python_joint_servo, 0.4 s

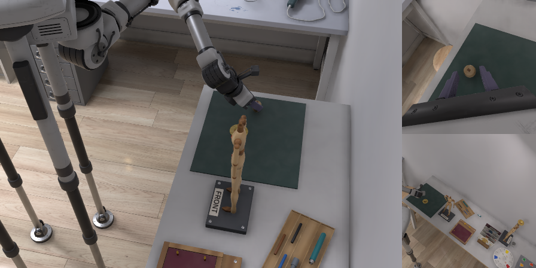R joints -47 98 110 129 136 79 -108, 729 -52 50, 62 17 -77, 26 -97 0, 48. Torso joints 632. Base. Camera 342 -1086 1098, 14 66 -74, 98 -21 -1
arm.servo_j([-0.816, 1.714, 1.917, 2.250, 2.379, 1.371, -1.887])
arm.gripper.move(0.048)
torso.move(0.632)
base.move(0.000, 0.000, 0.000)

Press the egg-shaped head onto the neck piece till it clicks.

arm.servo_j([-0.805, 1.685, 1.950, 2.208, 2.416, 1.347, -1.880])
